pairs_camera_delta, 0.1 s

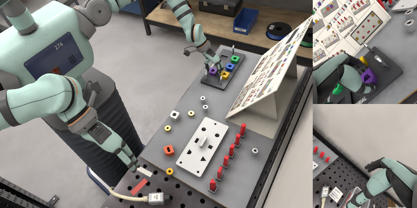R -85 121 568, 17 61 77, 75 43 -51, 81, tips 13 -10 103, 18 89 104, 3 89 105. L 266 -156 1124, 16 63 76, -82 -34 45, 31, tips 12 -17 104, 18 -61 105, 4 -61 105. Base. Camera 866, -18 -61 -78

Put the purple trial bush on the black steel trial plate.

R: position x=+0 y=+0 z=+0 | L: position x=+0 y=+0 z=+0 grip=+5 thumb thumb_x=+0 thumb_y=+3 thumb_z=+0 index index_x=+0 index_y=-2 index_z=+0 middle middle_x=+0 middle_y=-4 middle_z=+0 | base forward=+0 left=+0 turn_left=+0.0
